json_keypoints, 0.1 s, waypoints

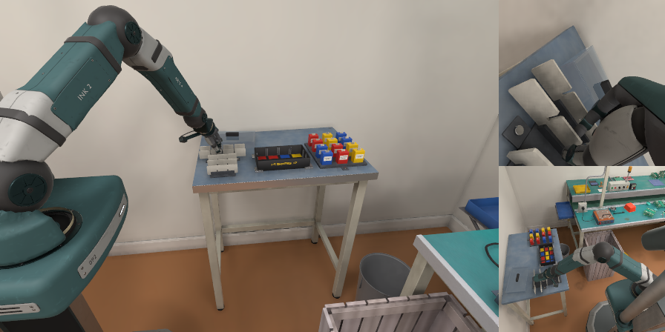R 341 611 33, 34 6 -94, 4 100 8, 5, tips 15 33 124, 15 61 125, 6 44 74. Base. Camera 411 -348 497, 4 87 -49, 100 -7 -3
{"arm": {"points": [299.7, 603.3, 146.0, 340.2, 598.3, 32.5, 341.2, 623.3, 34.5], "thumb": [14.9, 32.5, 124.3], "index": [15.4, 61.3, 125.0], "middle": [6.3, 43.8, 74.4]}, "base": [0.0, 0.0, 0.000]}

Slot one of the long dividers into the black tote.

{"arm": {"points": [300.0, 602.3, 145.7, 340.7, 599.6, 32.3, 341.4, 620.1, 34.0], "thumb": [14.9, 37.5, 124.3], "index": [15.4, 57.3, 125.0], "middle": [6.2, 43.7, 73.9]}, "base": [0.0, 0.0, 0.001]}
